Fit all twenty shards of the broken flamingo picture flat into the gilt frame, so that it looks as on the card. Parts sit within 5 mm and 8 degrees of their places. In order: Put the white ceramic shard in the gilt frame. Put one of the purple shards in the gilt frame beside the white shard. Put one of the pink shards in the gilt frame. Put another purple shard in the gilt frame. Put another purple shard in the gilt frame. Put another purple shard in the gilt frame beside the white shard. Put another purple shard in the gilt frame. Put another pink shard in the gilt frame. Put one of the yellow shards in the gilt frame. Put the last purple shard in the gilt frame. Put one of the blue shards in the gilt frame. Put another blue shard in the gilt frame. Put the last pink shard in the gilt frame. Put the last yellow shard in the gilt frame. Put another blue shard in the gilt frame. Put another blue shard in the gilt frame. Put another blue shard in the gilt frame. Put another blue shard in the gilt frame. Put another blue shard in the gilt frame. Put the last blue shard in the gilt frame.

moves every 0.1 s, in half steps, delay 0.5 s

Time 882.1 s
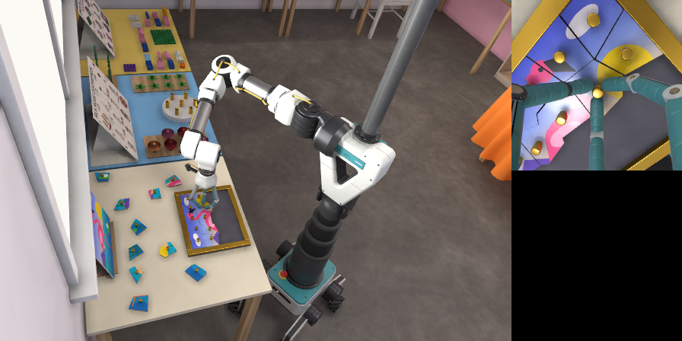C546 R499825501500600500585500552013t500489699i511507699m489507700e509722583

R492462500500504500500m499500500
R474470497500510500500
R449482497500516500500
R417490494500526500500
R388496493500534500500
R368498491500542500500
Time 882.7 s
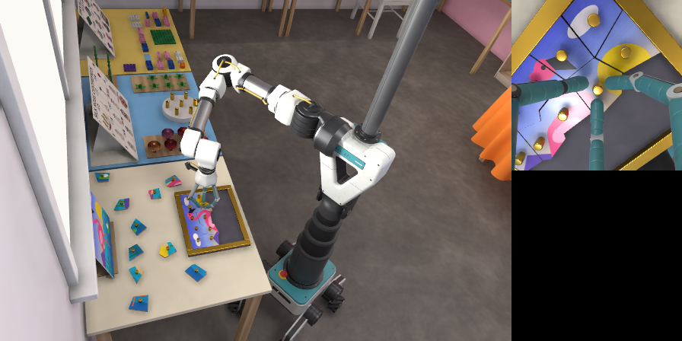C546 R499822501500600500586500552022t500483699i515509699m485509700e510722584

R357498492500546500500
R353496491499546502500e462490450
R355496492499546502500e460486442
R353496491499546502500e460490433
R353496491499548502500e458494426
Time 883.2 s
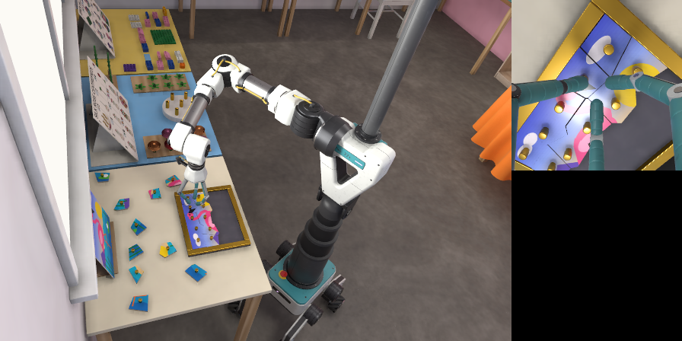C546 R490819500500600500590500543022t500483699i515509699m485509700e508721583

R353496491501548502500
R355496492501546504500
R365500493501542504500
R388512494499536504500
R416518496499528504500
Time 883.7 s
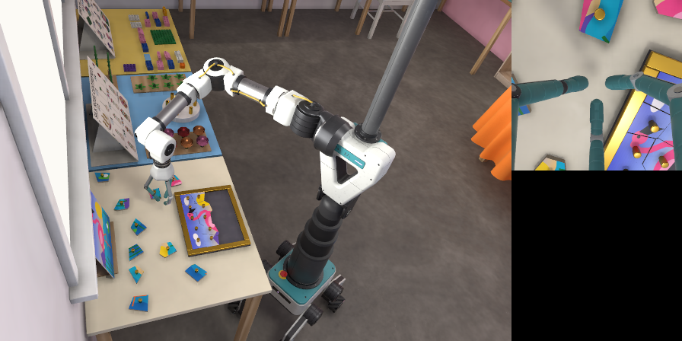C546 R460819499501600500599499512022t500483699i515509699m485509700e500719572

R445522496499518504500
R469516498501510502500
hold
R498500499499502502500
hold
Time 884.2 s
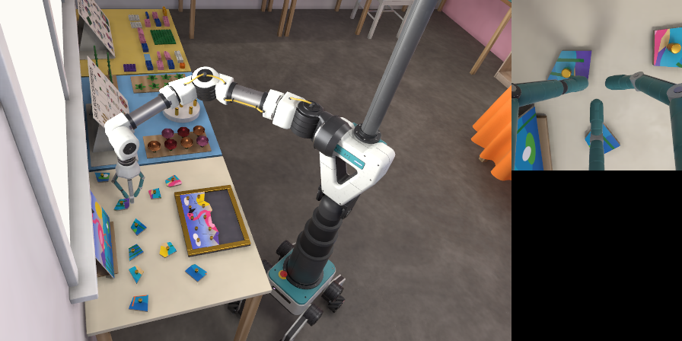C546 R428820497501600500597499478022t500483699i515509699m485509700e492720554

hold
hold
R504506501
R504514501
R504520501
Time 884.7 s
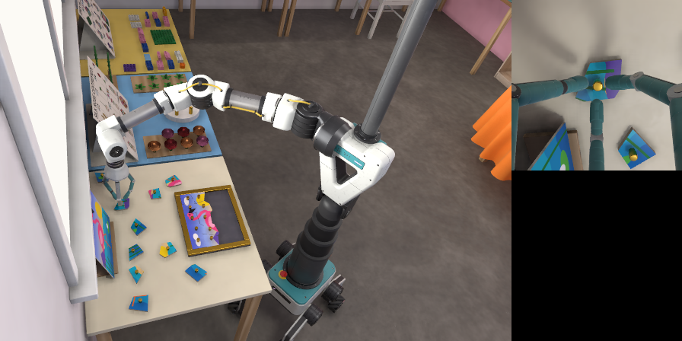C546 R420823497501600500595500470022t500483699i515509699m485509700e490722547

R504520499t500502500i498498500m503498500
R504514499t500504500i496497500m505497500
R504508499m505497500
Rt500504500i496498500m505497499
Rt500504500i496498500m505497499
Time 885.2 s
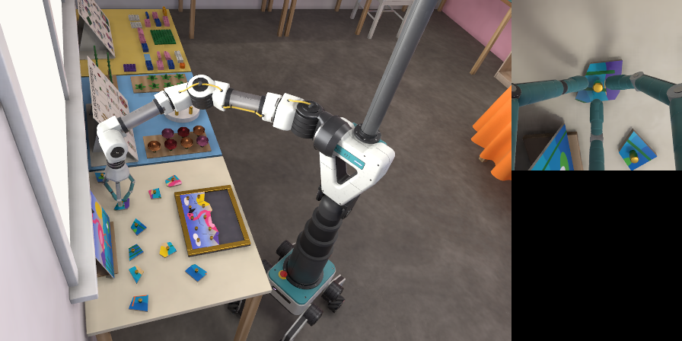C546 R420824497500600500595500469022t500483699i515509699m485509700e490723548

R504498501t500504500i499500500m501500500
Rt500504500
Rt500502499i495497498m505497498
Rt500506498i489494496m511494496
R504488501t500506497i488493495m513493495
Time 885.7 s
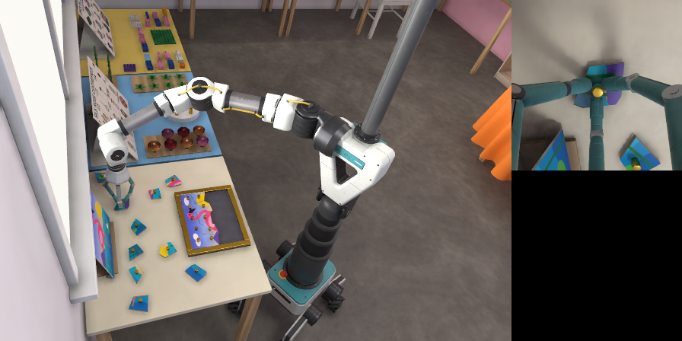C546 R420828497500600500595500469012t500487699i511506700m490506700e490724547

R504472501m512494495
R507456498500496500500i489494496
R516446496500490500500
R531446492500476500500i489495496m511495496
R553454487502458501500
R580466480500436500500
R607480473500414500500e515486545
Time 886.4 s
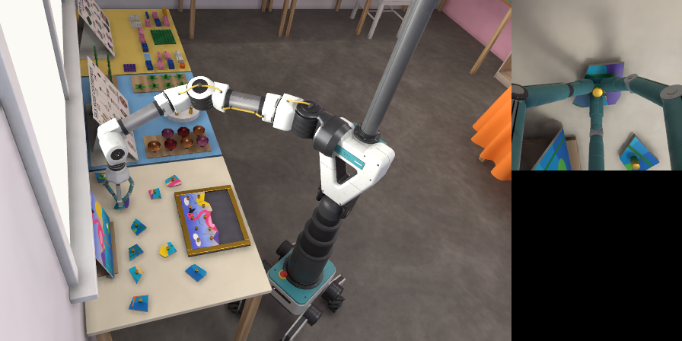C546 R420826497500600500595500469008t500490699i510505699m492504699e490724547

R625490467501396498500e519486546
R634494466501388498500
R638496465501384498500
R638496463501384498500
R638496463501384498500
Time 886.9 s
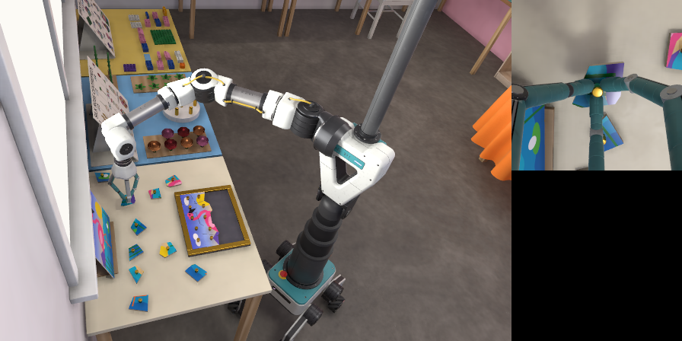C546 R429817494499600500600501495008t500490699i510505699m492504699e492720553

R638496463501384498500
R638498465501384498500
R638498465501384498500
R638496465501384498500e496498493
R636496464501384498500e492492485
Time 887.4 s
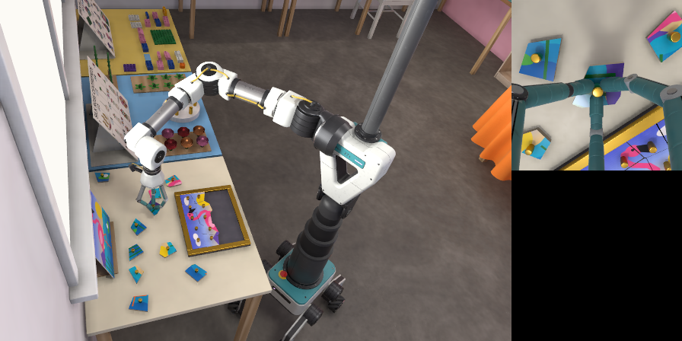C546 R453817488499600500579500562008t500490699i510505699m492504699e495718562

R636496464501384498500
R636498464501386498500
R638498465501386498500
R638498465499384498500
R627496466499392498500e480492437
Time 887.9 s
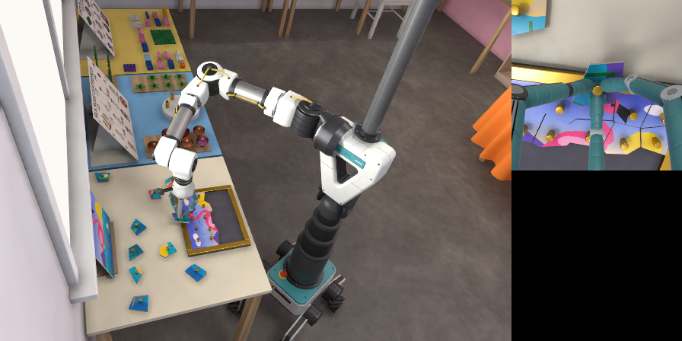C546 R483817479500600501500499600008t500490699i510506699m492504699e496719563

R609498472501408498500e481496441
R582502479500432500500e485494446
R556510486500456500500
R533520494499476498500
R515528498499488498500
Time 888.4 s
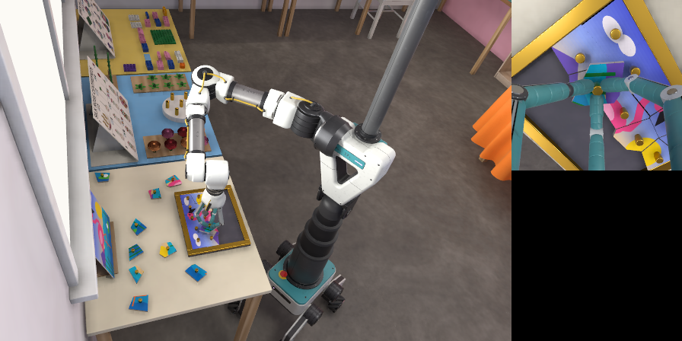C546 R510817471500600500427500568008t500490699i510506699m492504699e492718555

R506526500
R504516501
Ri489493496
hold
hold
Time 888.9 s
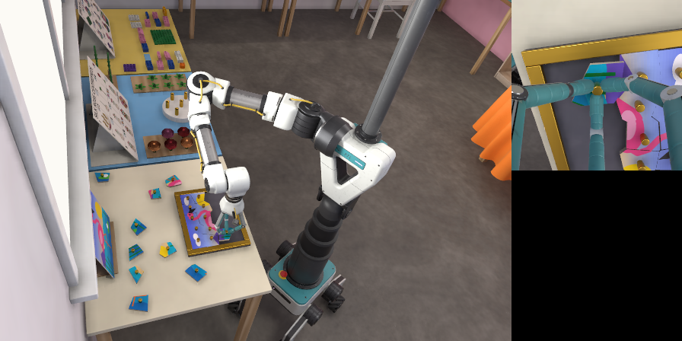C546 R524819467500600500406500533008t500490699i510506699m492504699e489717543

R504500501502496507500
R504500499503492511500
R506500500503492511500
R504500499
R504506501
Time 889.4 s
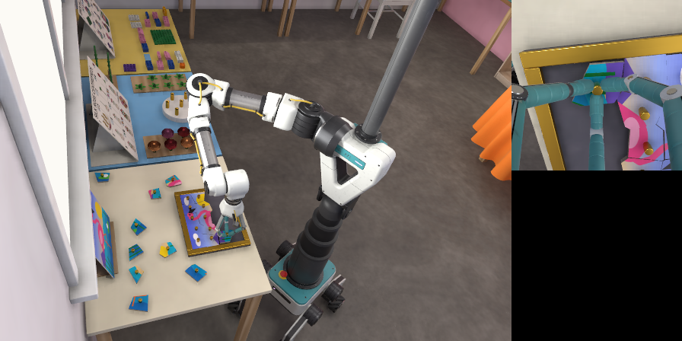C546 R524822468501600500405501532008t500490699i510505700m492504699e489718543

R502512501
R501512498
R501508496
hold
R502500499t500505499i492495497m508496497
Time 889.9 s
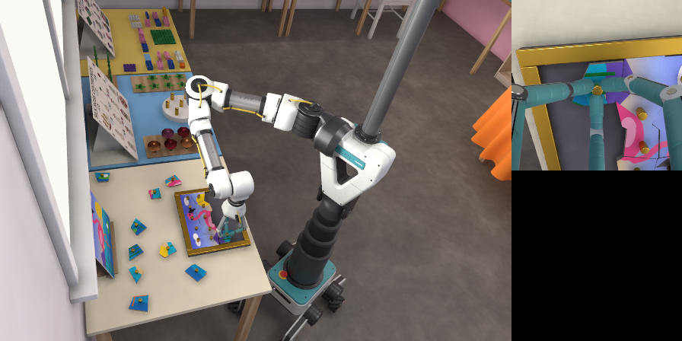C546 R524822468496600501404495529008t500490699i510505700m492504699e488718539

Rt500502500i497498499m503499499
R502496501t500499500i501500500m499500500
Rt500499500i501501500m499501500
Rt500498500i502501500m498501500
hold
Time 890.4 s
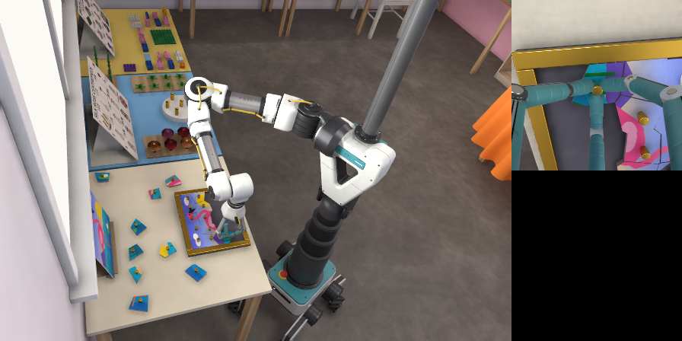C546 R524825467495600501404495529008t500490699i510505700m492504699e488719538

hold
Rm498501500
Rt500499500
R502488499t500496500i503502500m496503500
R504472499
R499464502t500497500
R492466506500502500500
R474476518500508500500
R450486532500514500500
R420492549500520500500
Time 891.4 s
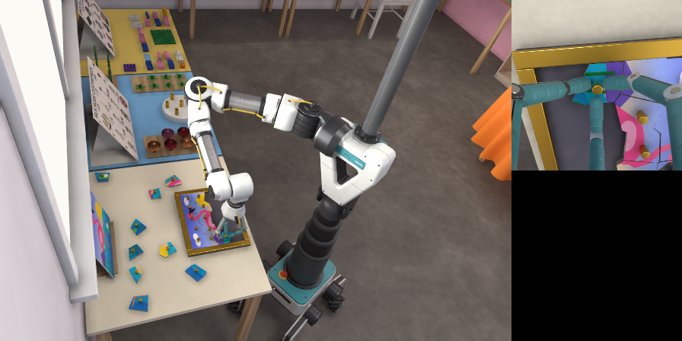C546 R524824467495600501404495529018t500485699i514508700m487507699e488719538

R393496566499528498500
R373498580499532498500
R362498587499536498500
R360498589501536498500
R360496589500536500500
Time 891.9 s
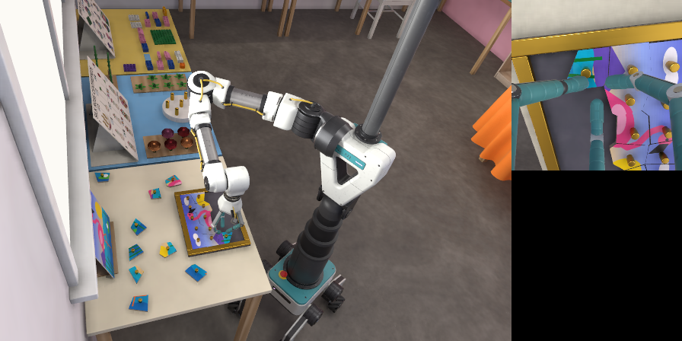C546 R519819470495600501406495533022t500483699i515509700m485509699e489717545

R360498589500536500500
R360496589498536499500
R360496589498536499500
R358496588498536499500
R370502581500534500500
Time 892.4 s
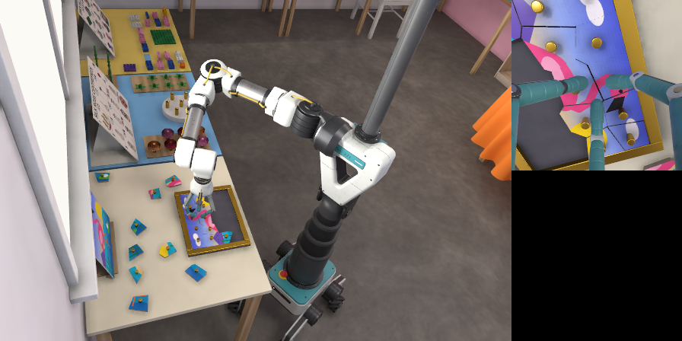C546 R493819487498600501416498554022t500483699i515509700m485509699e499719569

R390512570500530500500
R418520550499522502500
R447522533499514502500
R472518519499508502500
hold
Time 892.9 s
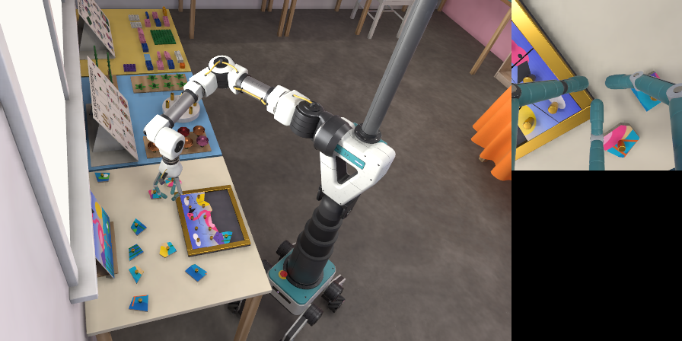C546 R467819503500600500430500572022t500483699i515509700m485509699e506721580

hold
R502498501
hold
hold
R502506499
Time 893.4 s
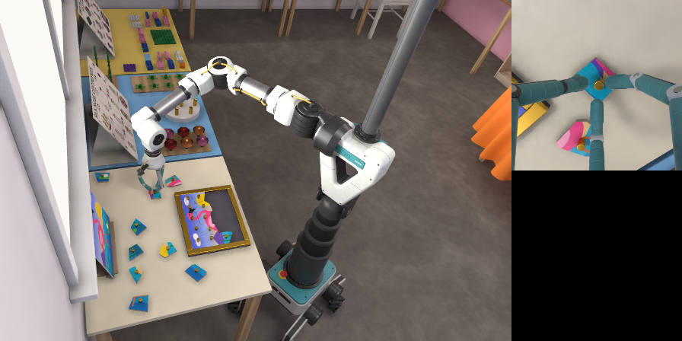C546 R449823514501600500442501582022t500483699i515509700m485509699e505721579

R504514499
R504520499
R502520501t500502500i497498500m502498500
R502516501t500504500i495497500m504497500
Rt500504500i495497500
R504504499t500504500i495497500m504498500
Rt500504500i495497500m504498500
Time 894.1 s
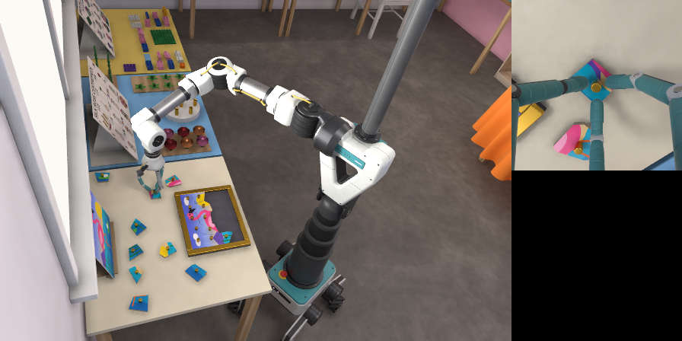C546 R449824514500600500443500582022t500483699i515509700m485509699e505721578

Rt500504500i495497500m505498500
Rt500501500i497498499m503498499
Rt500505498i492495496m508495496
Rt500508497i488493494m511493495
R502488501i489494495
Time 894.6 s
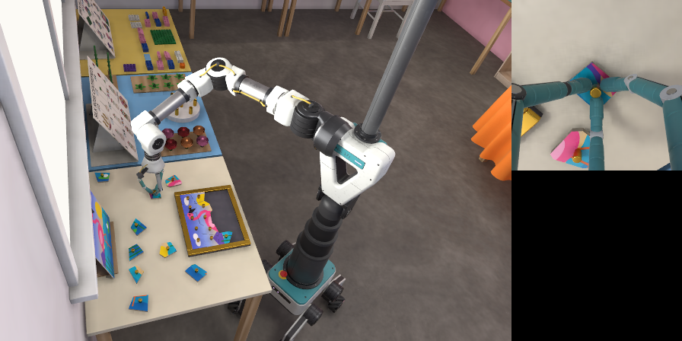C546 R449828514500600500443500582011t500488699i509505700m489506700e504722577

R502472501m510494496
R507456498
R514448495
R530448487t500506498i491496497m508495497
R552454477t500505498i493497497m507495497
R579466461500498500500
R605480450
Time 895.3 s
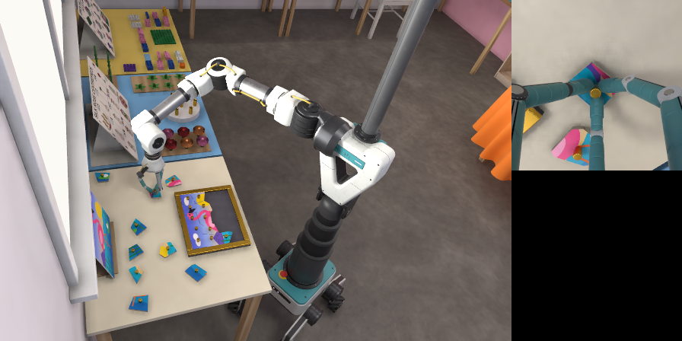C546 R449827514500600500443500582008t500489699i508504700m491505699e504722578

R623490442502496501500
R633494437
R636496435501496498500
R636496435
R636498435499496498500i492496497
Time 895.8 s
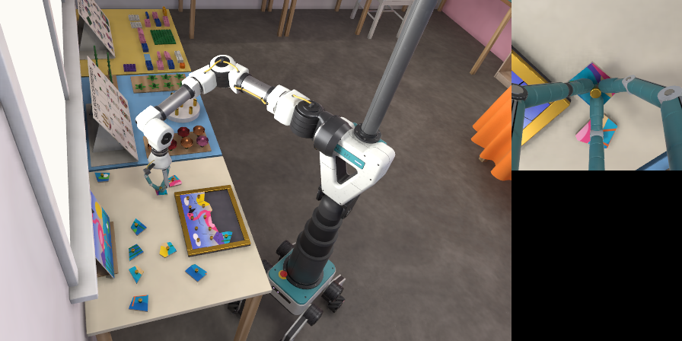C546 R456818511500600500442500582008t500489699i508504700m490505699e507721581

R637498438m508495497
R638498436500496500500t500506498e466498456
R638498436500496500500i492495497
R626496441
R607498450
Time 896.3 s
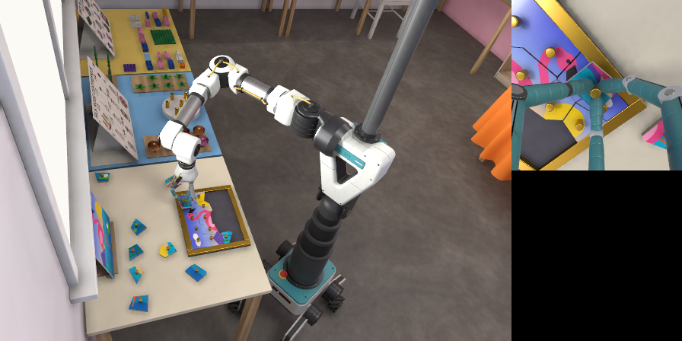C546 R484817497500600500440500580008t500489699i508504699m490505699e506721580

R580502464501498498500i491495497m509494496
R554510475
R533518486
R518528495
R509526498
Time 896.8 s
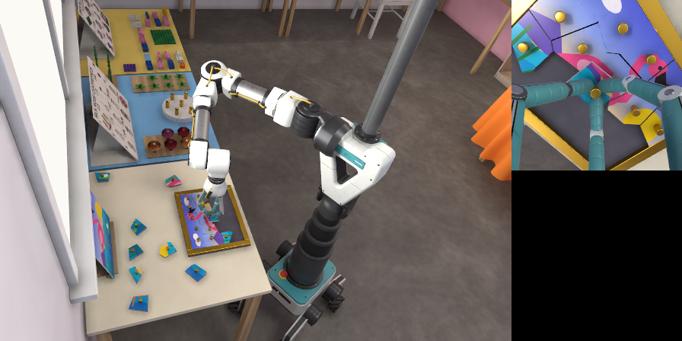C546 R510817484499600500438499579008t500489699i508504699m490505699e499721570

R502518501498500499500
R502506501
hold
hold
hold
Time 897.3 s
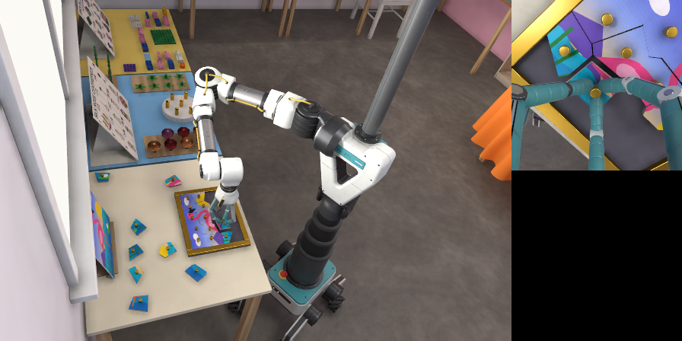C546 R519820479500600501438499578008t500489699i508504700m491505699e495722560

R502502501500498500500
R499508502500496500500
R499514502
R500516500
R502512499
R503508497
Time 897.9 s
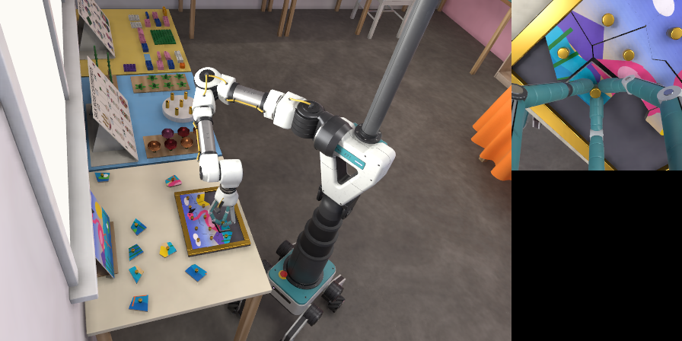C546 R519822479500600500438500578008t500489699i508504700m491505699e495723560

hold
Rt500505498i493497497m506495497
Rt500502499i498499499m502498499
R502496499t500499500i501500500m499500500
Rt500499500i501501500m499501500
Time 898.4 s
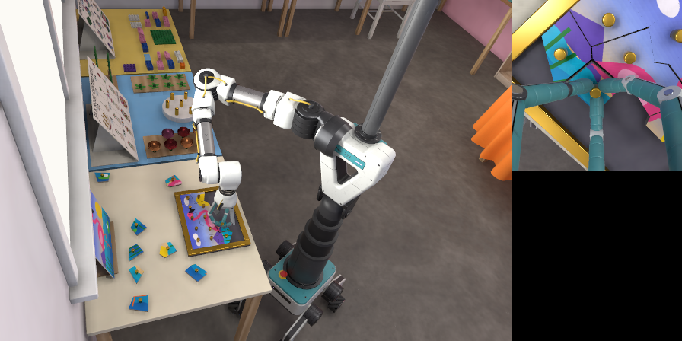C546 R519825480500600500436500577008t500489699i508504700m491505699e494724560

Rt500498500i502501500m499501500
Rt500498500m499501500
hold
Rt500501500i502501500
Rt500501500i503502500
R504488501t500497500i505503500m497502500
R504472501
R501462504
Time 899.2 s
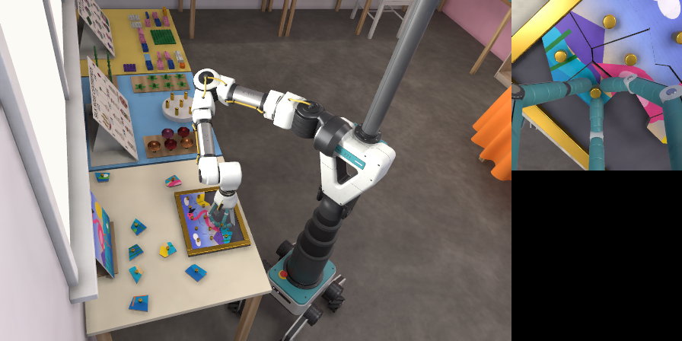C546 R519825479500600500436500577013t500486699i510505700m488507699e494724559

R495462509
R482470520
R465482536
R443490557502502501500
R423496577502504501500
R409498591
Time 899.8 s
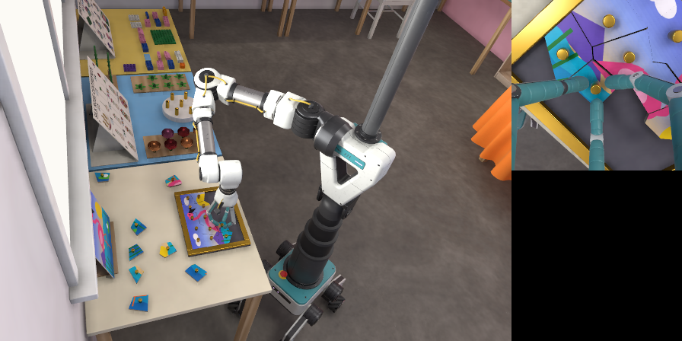C546 R519822479500600500436500577022t500483699i515508700m485508700e495723561

R401498600499504502500
R400498601499504502500
R400496603499506502500
R398496601
R398496601500504500500
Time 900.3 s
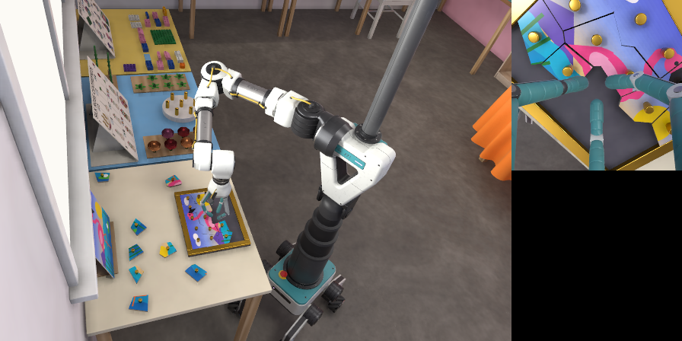C546 R512819486500600500437500577022t500483699i515509700m485509700e501722572

R398498601502504501500
R398498601502504501500
R407502593501504502500
R422512581499504502500
R443518559
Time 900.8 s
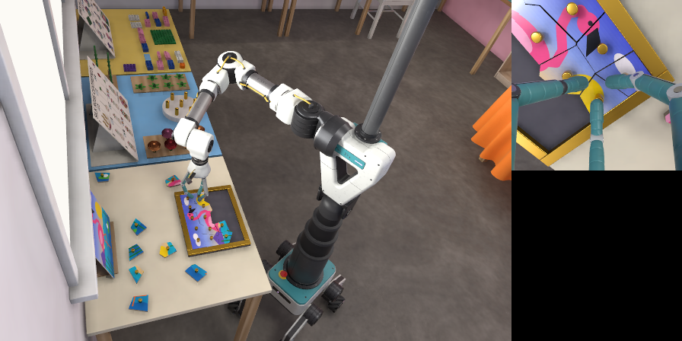C546 R490819508500600500440500580022t500483699i515509700m485509700e515720590

R462522540
R480518521
R493510511
Re504526501
Re503526503
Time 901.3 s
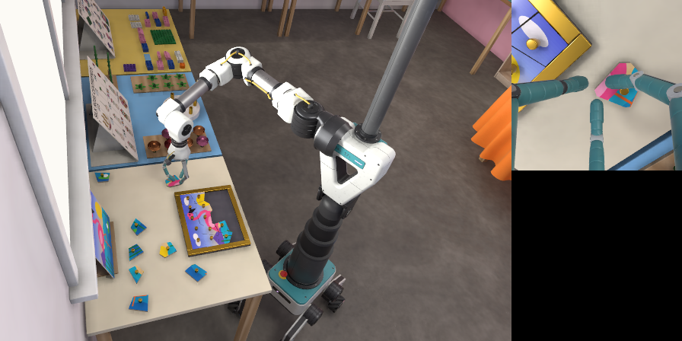C546 R470819528500600500442500581022t500483699i515509700m485509700e521718596

Re504526501
R502496499
hold
hold
R502496499
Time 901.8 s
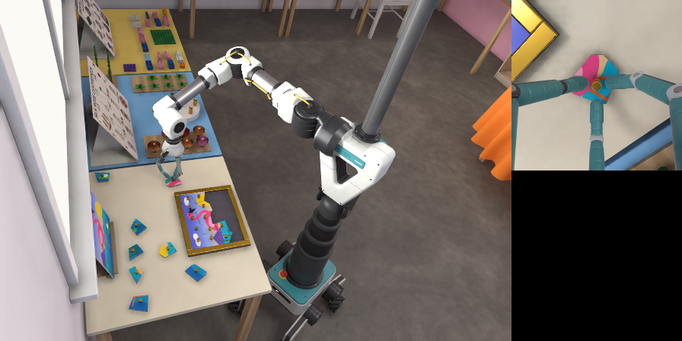C546 R465823533500600500442500582022t500483699i515509700m485509700e521718596

hold
R502496499
hold
Re504528501
Re504528501
Re504528501
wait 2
R502506501
R502514501
R504522501
R502522499t500502501i497498500m502499500
R504516499t500504501i495497500m504497500
Rt500504500
Rt500506500i495497500m504497500
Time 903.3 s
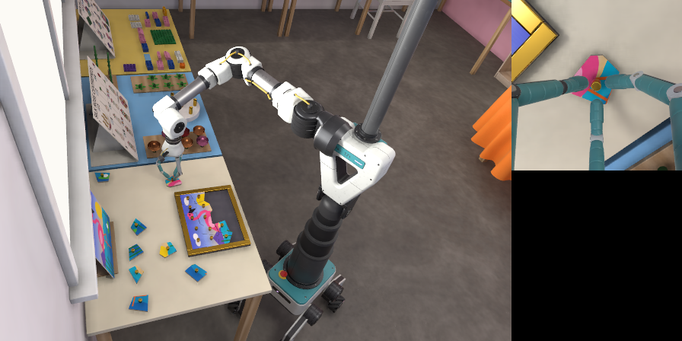C546 R465823533500600500442500582022t500483699i515509700m485509700e521718596

R504500501t500506500i495497500m505498500
Rt500505500i495497500m505498500
Rt500502499i497498499m503498499
R502498501t500506497i492496496m508495496
Rt500509496i488494494m511493495
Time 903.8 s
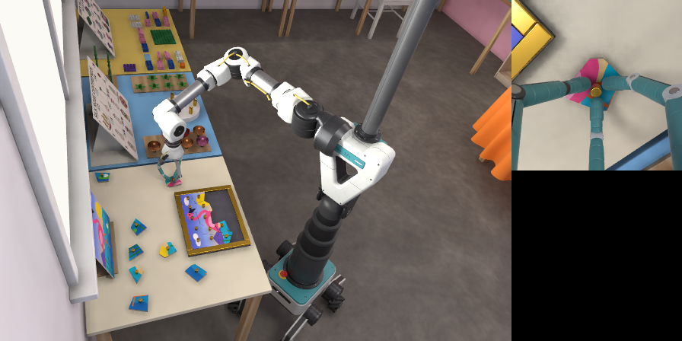C546 R465827533500600500442500582014t500486700i511506700m488506700e520719595

R502490499
R502474499
R507458496500504500500i490494496
R512446493500510500500
R526448482500524500500
R544454466502542501500
R568466446500566500500
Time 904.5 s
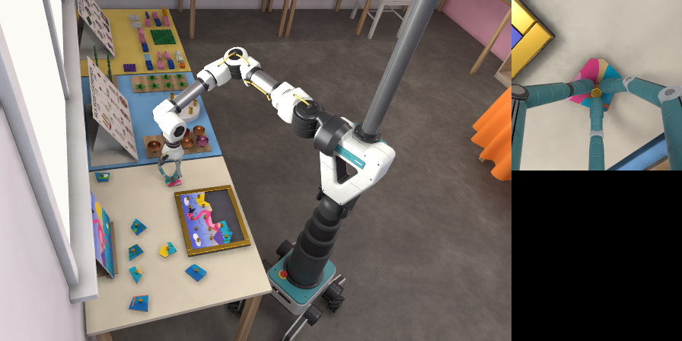C546 R465828533500600500442500582008t500490699i508505699m490505700e520719595

R590480427500588500500e495504497
R605490417500604500500e485510488
R615496411501612498500
R618496410501616498500
R618498410500616500500
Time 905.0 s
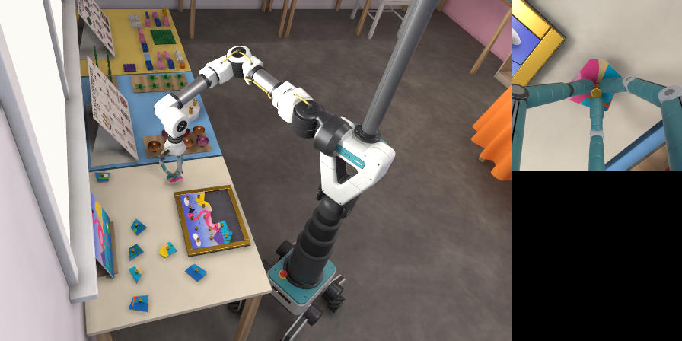C546 R468819531500600500452500588008t500490699i508505699m490505700e522718597

R618498408500618500500
R618498408500618500500
R610496416499608498500
R592496428498592499500
R570500447498570499500
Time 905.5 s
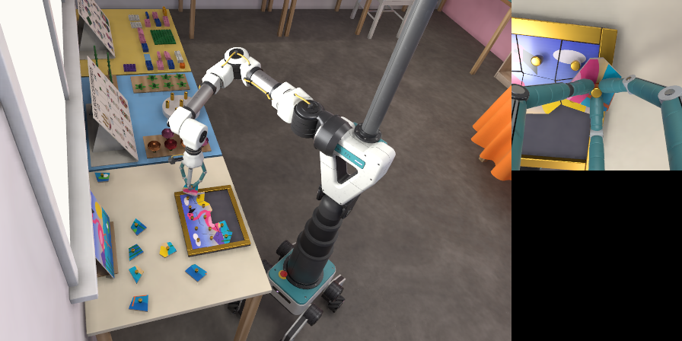C546 R485817516500600500511500599008t500490699i508505699m490505700e519719594

R549510466500548500500
R528520481501528498500
R515528492
R507526498
hold
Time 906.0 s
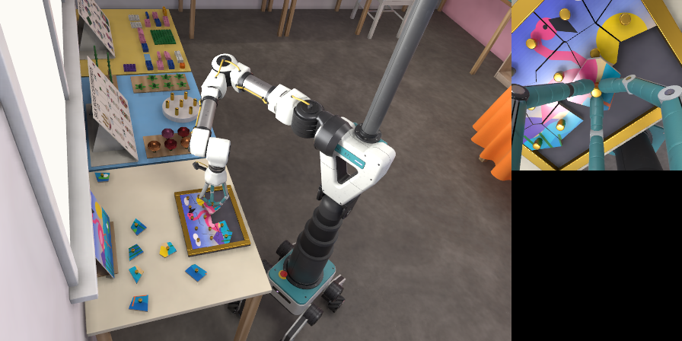C546 R509817496500600500582500557008t500490699i508504699m490506700e508721582

hold
R502500499499500502500
Rm511492495
R502498499
hold
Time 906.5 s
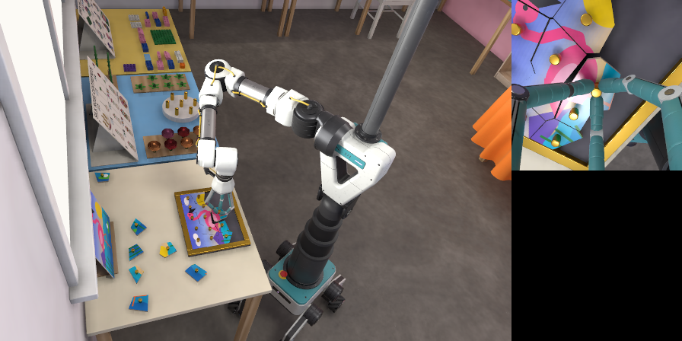C546 R515821492501600500593499538008t500490699i508504699m490506700e503723575

R502496501500502500500
R502498501500510500500
R502498501500518500500
R502500501500516500500
R502502501
